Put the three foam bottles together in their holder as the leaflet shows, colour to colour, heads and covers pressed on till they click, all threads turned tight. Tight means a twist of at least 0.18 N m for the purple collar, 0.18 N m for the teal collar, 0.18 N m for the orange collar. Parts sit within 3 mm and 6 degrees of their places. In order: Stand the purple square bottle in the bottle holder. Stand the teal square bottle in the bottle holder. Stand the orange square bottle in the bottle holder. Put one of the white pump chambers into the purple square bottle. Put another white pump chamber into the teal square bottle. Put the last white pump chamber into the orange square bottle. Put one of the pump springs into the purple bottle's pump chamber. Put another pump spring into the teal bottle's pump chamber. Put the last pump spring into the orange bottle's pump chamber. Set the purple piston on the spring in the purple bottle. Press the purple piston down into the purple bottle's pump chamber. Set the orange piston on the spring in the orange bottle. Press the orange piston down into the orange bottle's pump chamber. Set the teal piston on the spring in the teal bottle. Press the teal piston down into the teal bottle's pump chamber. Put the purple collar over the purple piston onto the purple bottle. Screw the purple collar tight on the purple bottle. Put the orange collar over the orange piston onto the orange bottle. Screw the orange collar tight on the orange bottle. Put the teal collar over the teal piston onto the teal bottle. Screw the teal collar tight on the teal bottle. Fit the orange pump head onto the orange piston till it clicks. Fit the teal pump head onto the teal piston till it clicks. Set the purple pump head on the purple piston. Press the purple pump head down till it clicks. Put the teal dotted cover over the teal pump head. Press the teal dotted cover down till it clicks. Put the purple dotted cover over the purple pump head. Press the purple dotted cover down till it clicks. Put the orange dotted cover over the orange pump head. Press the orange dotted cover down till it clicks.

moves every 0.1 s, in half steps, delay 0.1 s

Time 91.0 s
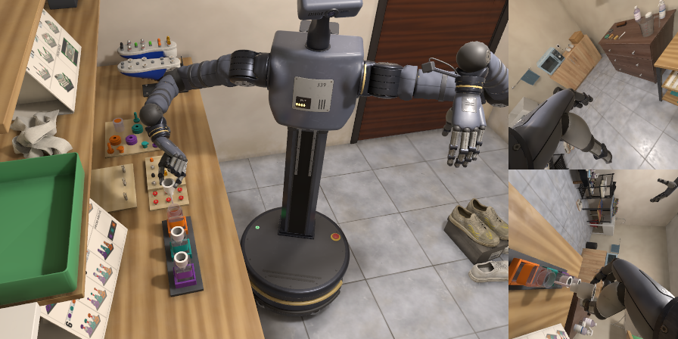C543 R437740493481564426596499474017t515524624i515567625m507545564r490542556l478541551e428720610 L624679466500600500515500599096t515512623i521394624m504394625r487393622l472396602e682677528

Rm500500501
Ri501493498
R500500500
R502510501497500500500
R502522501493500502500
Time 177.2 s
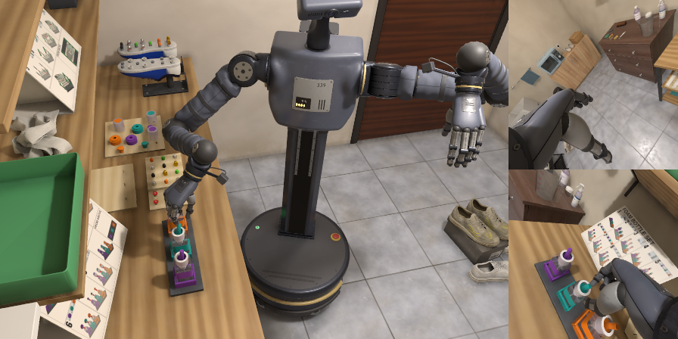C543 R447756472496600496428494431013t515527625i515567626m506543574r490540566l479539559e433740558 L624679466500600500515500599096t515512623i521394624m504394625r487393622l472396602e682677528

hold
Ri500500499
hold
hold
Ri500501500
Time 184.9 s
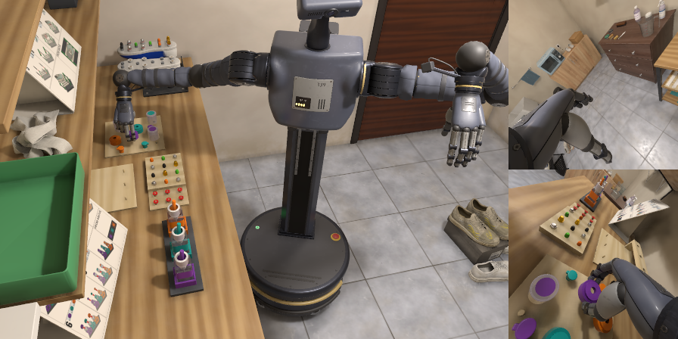C543 R379780604498600500515500401039t515519624i524573626m506573626r490540560l479539554e450728630 L624678466500600500515500599096t515512623i521394624m504394625r487393622l472396602e682676528

R563474417495480506500
R562478416495480506500e531516507
R560478415495482506500t503524494r499501499l500501499
R556478414493482505500
R553478411493482505500
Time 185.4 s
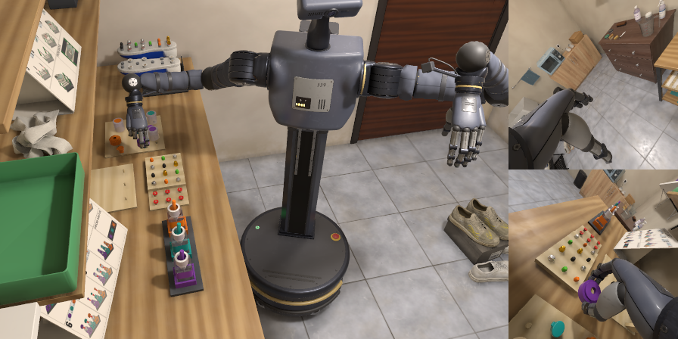C543 R396772582491599496532500405039t515519624i524573625m506573625r490541557l479541552e461733634 L624679466500600500515500599096t515512623i521394624m504394625r487393622l472396602e682676528

R550478409495484503500r500502499l500501499
R545476408493484502500
R540472408493486502500
R537470408496486502500
R534470406496486502500
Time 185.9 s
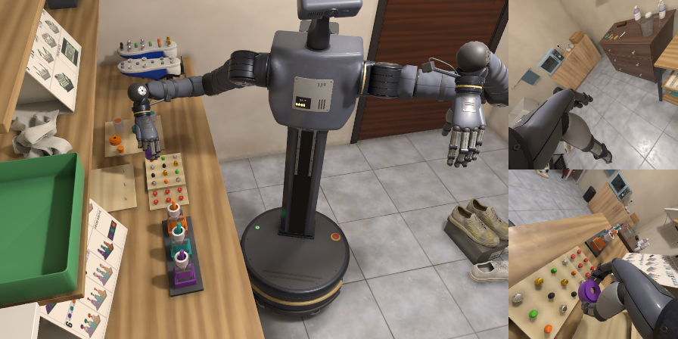C543 R409765556488599489547496412039t515519624i524573625m506573625r490543556l478542551e459737629 L624679466500600500515500599096t515512623i521394624m504394625r487393622l472396602e682676528

R531468406494488501500
R529468405496490499500
R528468404496488499500
R525470404496488499500
R523470403497488497500
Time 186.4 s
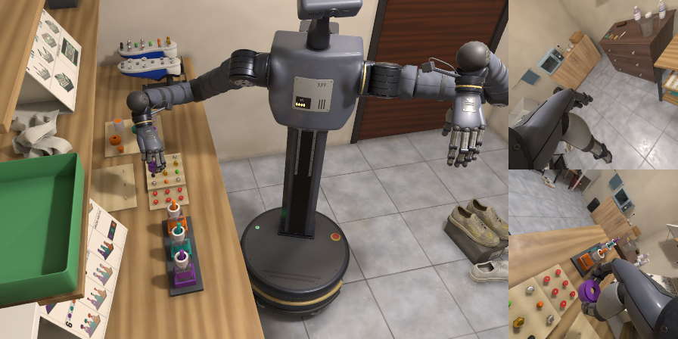C543 R417756530489598485557494418039t515519624i524573625m506573625r490543556l478542551e445736617 L624679466500600500515500599096t515512623i521394624m504394625r487393622l472396602e682677528

R526472402500488497500
R526474402500486497500e434460430
R527476401500484497500
R530478401500484497500
R530482408501484498500
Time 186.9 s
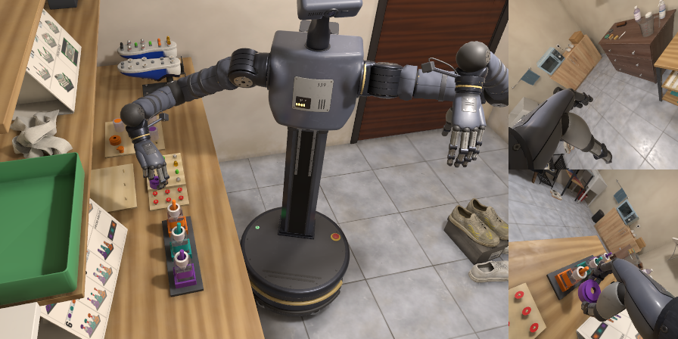C543 R424749503493598484567493426039t515519624i524573625m506573625r490543556l478542551e426727598 L624679466500600500515500599096t515512623i521394624m504394625r487393622l472396602e682677528

R527488421501484498500
R525492432503486497500
R524494437503488497500
R521494440501486498500e501510423
R524496439501486498500e515536416
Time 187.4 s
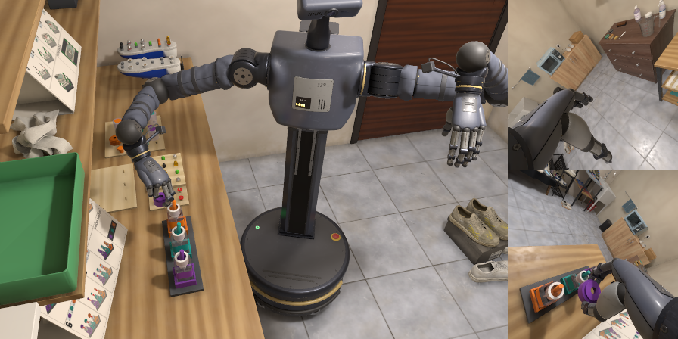C543 R432746481497599487576494436039t515519624i524573625m506573625r490543556l478542551e416713578 L624679466500600500515500599096t515512623i521394624m504394625r487393622l472396602e682677528

R529500433504484498500
R535500420506480499500
R544502406507476498500
R549504403508474499500
R549508406507472501500
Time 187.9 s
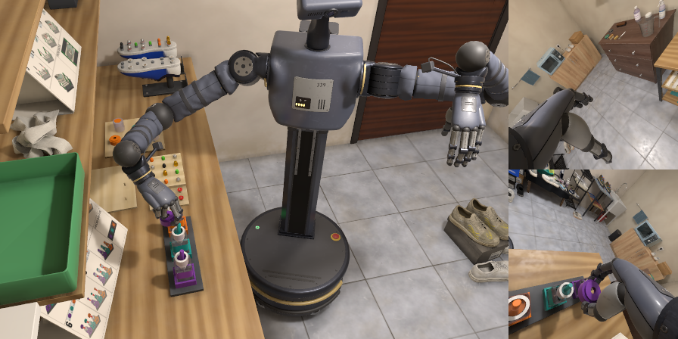C543 R440746461500600492586496450039t515519624i524573625m506573625r490543556l478542551e423721549 L624678466500600500515500599096t515512623i521394624m504394625r487393622l472396602e682677528

R548514410507474501500
R542520424507476504500
R529524449505484504500
R516522472502492501500
R503512490500496500500t501524494m500488496
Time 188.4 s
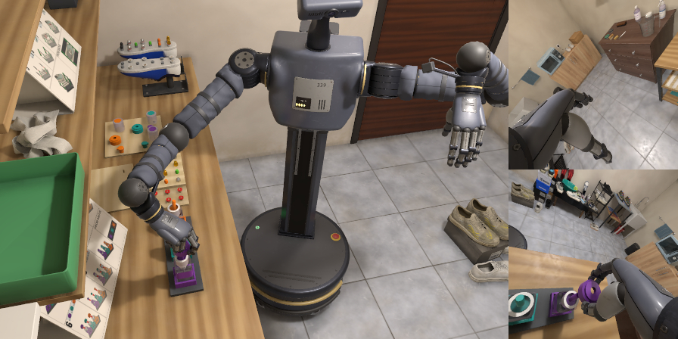C543 R452751439500600500596500471039t515519624i524573625m506573625r490543556l478542551e440716519 L625679466500600500515500599096t515512623i521394624m504394625r487393622l472396602e682677528

hold
R499500502
hold
R499500504
R492502519
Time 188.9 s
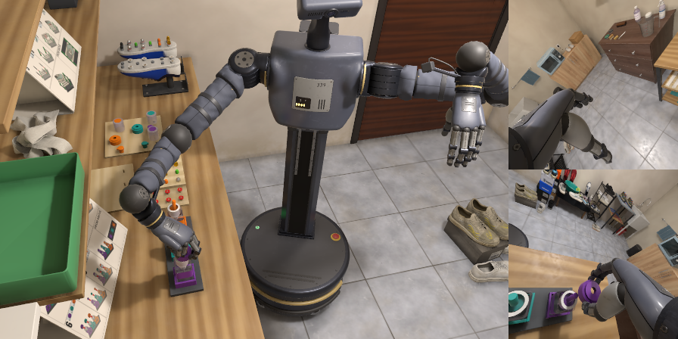C543 R452752438500600500596500473039t515519624i524573625m507573625r490543556l478542551e442716517 L624679466500600500515500599096t515512623i521394624m504394625r487393622l472396602e682677528

R487506528
R488514527
R493520518
R498526506
R500528500
